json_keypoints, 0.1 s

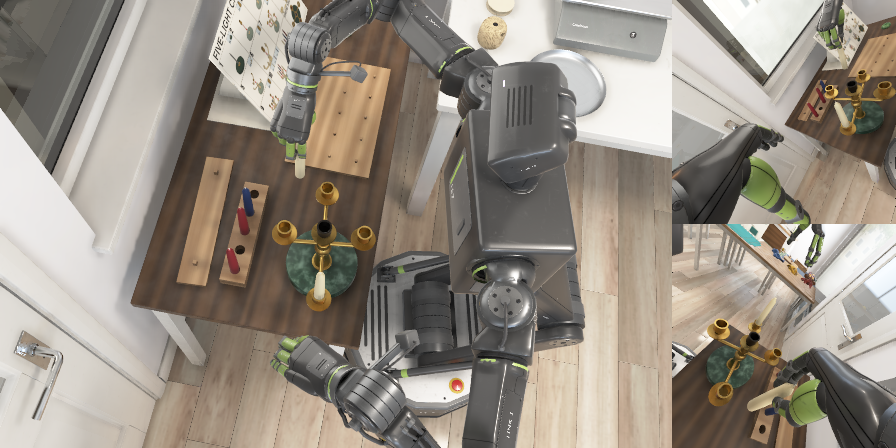R 406 -144 311, 1 0 -100, 25 97 0, 10, tips 15 34 124, 24 59 126, 6 58 124, -10 43 56, -22 42 51. L 361 324 399, 0 0 -100, -76 64 0, 96, tips 15 12 123, 21 -106 124, 4 -106 125, -13 -107 122, -28 -104 102. Base. Camera 382 533 1448, -4 -41 -91, -100 -1 5
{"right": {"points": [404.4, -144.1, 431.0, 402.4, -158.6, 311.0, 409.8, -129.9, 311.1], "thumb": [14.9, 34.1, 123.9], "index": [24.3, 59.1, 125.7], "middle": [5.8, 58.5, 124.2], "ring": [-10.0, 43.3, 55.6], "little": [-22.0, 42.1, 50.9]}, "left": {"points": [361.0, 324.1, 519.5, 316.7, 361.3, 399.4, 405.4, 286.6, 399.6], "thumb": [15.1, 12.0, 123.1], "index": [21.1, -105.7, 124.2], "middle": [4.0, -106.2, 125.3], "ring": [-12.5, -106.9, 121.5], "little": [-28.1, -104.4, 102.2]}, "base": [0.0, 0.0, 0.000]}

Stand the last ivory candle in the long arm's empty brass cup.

{"right": {"points": [378.5, -135.7, 438.4, 378.3, -145.6, 318.4, 380.0, -125.6, 318.4], "thumb": [16.7, 46.3, 119.9], "index": [22.6, 50.9, 123.0], "middle": [5.7, 54.0, 122.3], "ring": [-10.4, 42.9, 55.8], "little": [-21.6, 42.1, 50.9]}, "left": {"points": [361.1, 323.9, 519.5, 316.8, 361.2, 399.4, 405.6, 286.5, 399.5]}}
